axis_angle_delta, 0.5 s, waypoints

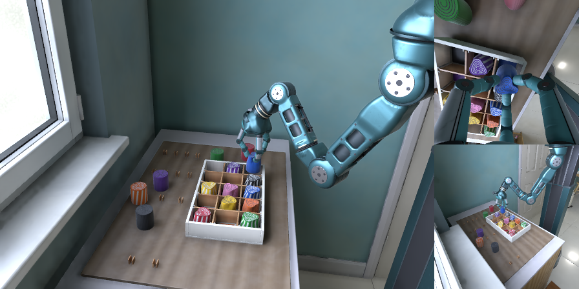R 408 -251 118, 0 0 -100, -97 24 0, 29, tips 0 -23 151, 19 11 151, -20 12 151. Base. Camera 396 817 707, 11 -88 -46, -99 -14 3

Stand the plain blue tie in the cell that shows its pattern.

position: 0.0 0.0 -4.5; rotation: -0.52 -0.82 -0.23 0.1; gripper: 2.6; thumb: 0.0 0.1 0.0; index: -0.1 -0.1 0.0; middle: 0.1 -0.1 -0.1
base: 0.0 0.0 0.0
